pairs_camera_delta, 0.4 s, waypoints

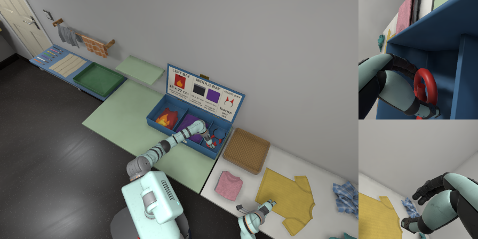R 445 440 1000, 43 28 86, 75 -64 -17, 35, tips 12 16 105, 18 63 106, 3 63 105. L 234 183 1473, 33 36 87, -49 -73 48, 62, tips 13 -4 105, 17 -78 106, 4 -78 106. Base. Camera 1385, 1 -56 -83

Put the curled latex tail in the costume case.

R: rotation rx=+0.1 ry=+0.0 rz=+0.0 grip=+1 thumb thumb_x=+0 thumb_y=+0 thumb_z=+0 index index_x=+0 index_y=+0 index_z=+0 middle middle_x=+0 middle_y=+0 middle_z=+0 | L: position x=-1 y=+10 z=+14 rotation rx=+0.2 ry=+0.1 rz=-0.1 grip=-15 thumb thumb_x=+0 thumb_y=-11 thumb_z=+0 index index_x=-1 index_y=+9 index_z=+1 middle middle_x=+0 middle_y=+3 middle_z=+0 | base forward=+0 left=+0 turn_left=+0.0
